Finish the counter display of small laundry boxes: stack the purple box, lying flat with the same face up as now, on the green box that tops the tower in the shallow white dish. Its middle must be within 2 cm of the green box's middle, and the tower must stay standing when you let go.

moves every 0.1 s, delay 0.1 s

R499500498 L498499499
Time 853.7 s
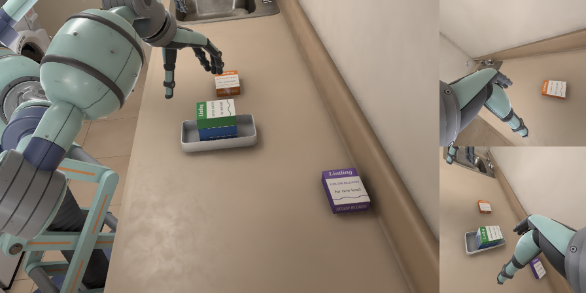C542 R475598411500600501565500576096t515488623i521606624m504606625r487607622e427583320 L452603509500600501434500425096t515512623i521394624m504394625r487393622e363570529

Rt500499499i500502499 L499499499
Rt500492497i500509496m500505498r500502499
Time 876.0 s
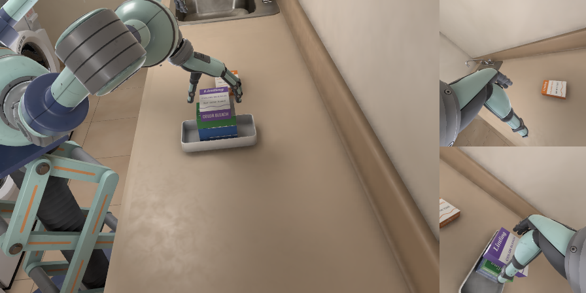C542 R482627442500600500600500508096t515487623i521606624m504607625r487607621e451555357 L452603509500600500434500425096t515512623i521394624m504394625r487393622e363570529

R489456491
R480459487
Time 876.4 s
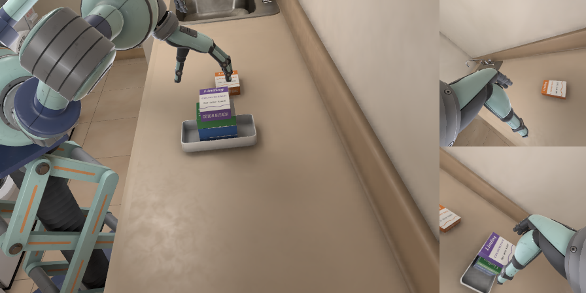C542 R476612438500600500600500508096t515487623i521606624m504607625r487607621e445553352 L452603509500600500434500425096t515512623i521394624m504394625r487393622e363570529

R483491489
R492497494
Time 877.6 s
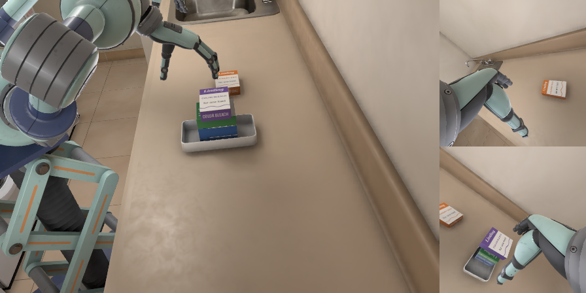C542 R470609435500600500600500508096t515487623i521606624m504607625r487607621e440552347 L452603509500600500434500425096t515512623i521394624m504394625r487393622e363570529

done
